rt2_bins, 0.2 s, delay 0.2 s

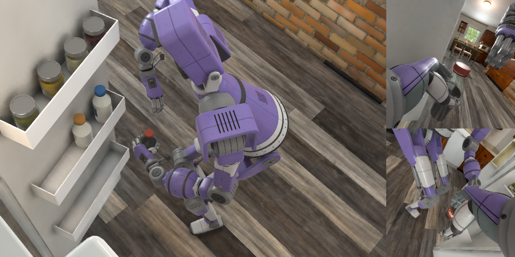R 205 -272 707, 0 0 -100, -17 99 0, 71, tips 15 4 125, 21 90 125, 4 90 125, -12 91 122. L 264 -137 611, -40 -77 -50, -82 54 -17, 59, tips 15 -8 125, 21 -81 125, 4 -83 125, -13 -78 121. Camera 446 833 2307, -19 -50 -85, -97 24 8

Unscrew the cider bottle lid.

0 128 128 128 128 128 128 64 128 128 128 128 128 128 128 128 128 128 128 128 115 98 125 128 128 128 140 128 128 128 128 128 128 128 128 128 128 128 128
